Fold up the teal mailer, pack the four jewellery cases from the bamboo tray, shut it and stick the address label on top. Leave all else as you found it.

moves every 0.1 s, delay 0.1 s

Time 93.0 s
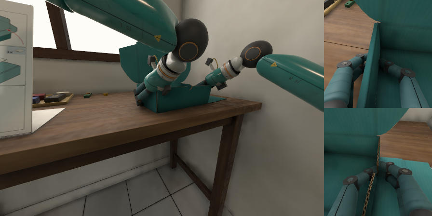C516 R535518378447555564575495566000t500493645i512507646m488505645e605524289 L484521350454562564581500559013t500509643i512480647m488479646e443460294 E482516

L501491500496504493500
L500492500498503495500
L500498500t500502501i500504498
L500501500502502499500t500495499i500510497m500509498
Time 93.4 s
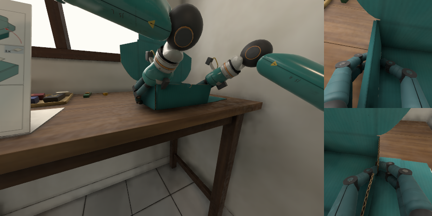C516 R535518378447555564575496566000t500493645i512507646m488505645e605523288 L484519350459567562582498557021t500512644i512476648m488474647e440458294 E482516

Lt500487494i500517494m500516495
L499500500500502499500t500477488i500525491m500524492
L500499500t500475485i500529488m500528489
L502498499500502498500t500483489i500529487m500528488
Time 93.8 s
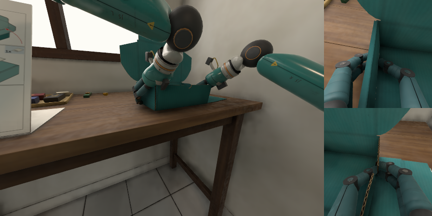C516 R535518378447555564575496566000t500493645i512507646m488505645e605524288 L484519350459567562582498557010t500505641i512478647m488477647e440458294 E482516

L503496499500503497500t500486492i500530487m500529487
hold
L504496500500505496500i500528487
L504497499t500486491
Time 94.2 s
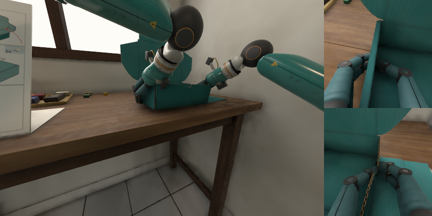C516 R536518378447555564575496566000t500493645i512508646m488505645e605523288 L483519350457567560581499559003t500501640i512482647m488479646e441458294 E482516

L504499499501505496500
L503501499502505497500m500528487
L503503499502505498500t500489493i500521491m500522491
L503503499503505498500t500496498i500508498m500507498
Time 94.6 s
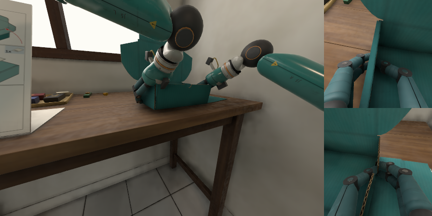C516 R536518378447555564575496566000t500493645i512508646m488505645e605524288 L483519350457567561581499559003t500501640i512482647m488479646e440458294 E482516

L503504499504505498500t500501500i500499500m500499500
L503504499504504499500
L502504500504503500500
L501505500504502501500
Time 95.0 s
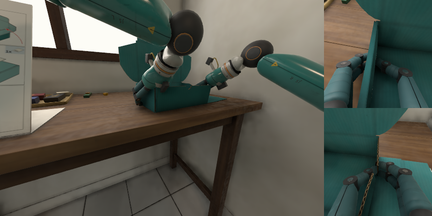C516 R535518378447555565575495566000t500493645i512507646m488505645e605524288 L484520350458565563582497557009t500502640i512477648m488476647e440459294 E482516

L501505500504502502500i500505499
L501506500m500504499
L501507500503501502500t500498499i500507498m500505499
Li500508498m500506499
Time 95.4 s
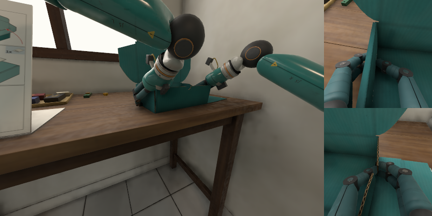C516 R535518378447555564575495566000t500493645i512507646m488505645e605524288 L484521350458563566583497556010t500503640i512476648m488475647e441459294 E482516

Li500508498m500506499
Li500509498m500507499
Lt500498499i500510497
Li500510497m500508498
Li500511497
L501507500m500509498
L501510500504502501500t500497499i500512496
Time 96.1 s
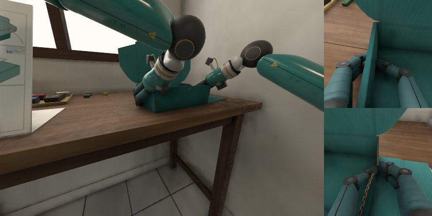C516 R535518378447555564575495566000t500493645i512507646m488505645e605524288 L484521350457562565583498556008t500502640i512478647m488476647e441459294 E482516

L501512500505502502500i500512496m500509498
L501513500505502502500i500513496m500510498
Li500513496
Li500514496m500510498
Li500514495m500511498
